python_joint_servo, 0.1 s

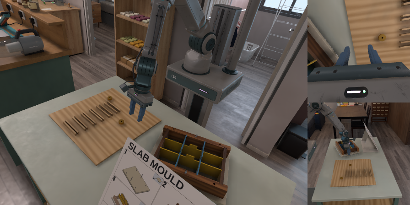R joints 13 38 20 116 -40 21 -138, 552 20 914, 19 -1 -98, -7 -100 0, 46. Torso joints 590. Base. Camera 1005 471 1454, -63 -50 -59, -67 74 9
arm.servo_j([0.236, 0.660, 0.355, 2.028, -0.694, 0.372, -2.401])
arm.gripper.move(0.046)
torso.move(0.590)
base.move(0.000, 0.000, 0.000)

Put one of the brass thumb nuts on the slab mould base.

arm.servo_j([0.415, 0.734, 0.446, 1.915, -0.596, 0.549, -2.533])
